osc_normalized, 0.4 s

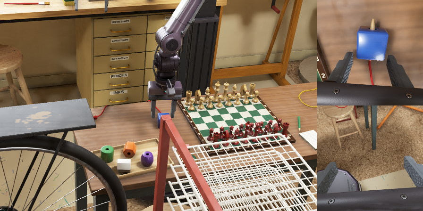R 355 -55 160, 16 72 -67, 98 -19 3, 110. L 232 560 28, -1 -1 -100, 98 -21 0, 56. Camera 764 1963 1062, -29 -78 -56, -95 30 7

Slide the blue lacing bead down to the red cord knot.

[0.000, 0.000, 0.000, 0.000, 0.000, 0.000, -1.00, 0.048, 0.256, -0.009, 0.004, 0.001, 0.007, -0.01]
